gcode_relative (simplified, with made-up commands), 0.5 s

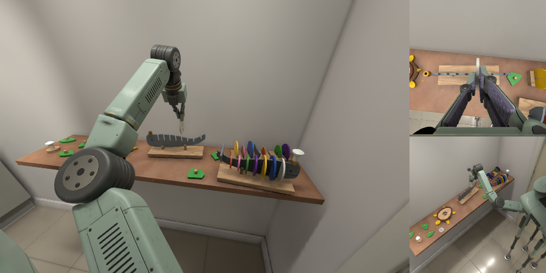R 692 439 225, 41 20 -89, 45 -90 0, 5. Base. Head 30 28. Camera 235 46 426, 77 45 -46, 50 -86 0

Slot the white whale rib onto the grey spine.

G91 G1 X-45.9 Y97.2 Z-7.6 A0.0 B0.0 C0.0 S0.5
